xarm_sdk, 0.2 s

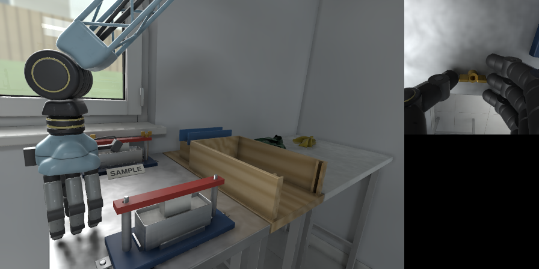R 759 183 876, -2 0 -100, -95 30 2, 42, tips 0 -32 176, 30 29 178, 0 33 178, -30 30 178. Camera 345 354 1147, 53 -82 -21, -83 -56 7
arm.set_servo_cartesian([758.7, 182.8, 875.8, 178.8, -0.2, -107.3])
arm.set_gripper_position(232)
arm.move_thumb(0.0, -31.7, 175.8)
arm.move_index(30.3, 28.6, 178.0)
arm.move_middle(0.0, 33.3, 178.2)
arm.move_ring(-30.3, 29.5, 178.3)

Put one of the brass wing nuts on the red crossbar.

arm.set_servo_cartesian([758.4, 183.0, 876.1, 178.8, -0.2, -107.3])
arm.set_gripper_position(124)
arm.move_thumb(0.0, -9.8, 168.7)
arm.move_index(30.3, 17.0, 174.9)
arm.move_middle(0.0, 24.6, 175.6)
arm.move_ring(-30.3, 17.8, 175.1)
